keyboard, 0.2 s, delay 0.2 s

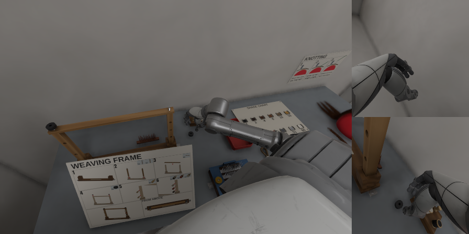R 89 658 511, 0 100 -1, -65 0 76, 44, tips 14 21 134, 25 81 136, 6 81 136, -11 44 72. L -552 312 254, -45 58 68, 33 82 -48, 45, tips 14 -20 134, 26 -81 136, 6 -81 135, -11 -43 71. Base. Head -34 49. Camera 735, 0 75 66, 100 0 0

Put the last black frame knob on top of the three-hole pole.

R> f2 s1 L> x1
